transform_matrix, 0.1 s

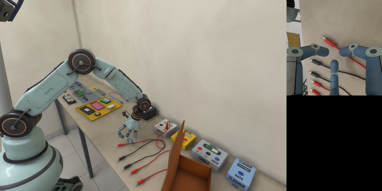R 369 -203 48, -36 20 -91, 81 -42 -41, 25, tips 0 -20 133, 18 10 133, -17 11 132. Base. Camera 17 -736 629, 61 67 -43, 74 -67 1
matrix: 0.463 0.809 -0.364 0.369 0.887 -0.418 0.198 -0.203 0.008 -0.414 -0.910 0.048; gripper: 0.025; thumb: 0.000 -0.020 0.133; index: 0.018 0.010 0.133; middle: -0.017 0.011 0.132
base: 0.000 0.000 0.000

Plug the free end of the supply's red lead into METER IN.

matrix: 0.462 0.809 -0.364 0.354 0.887 -0.418 0.198 -0.195 0.008 -0.414 -0.910 0.029
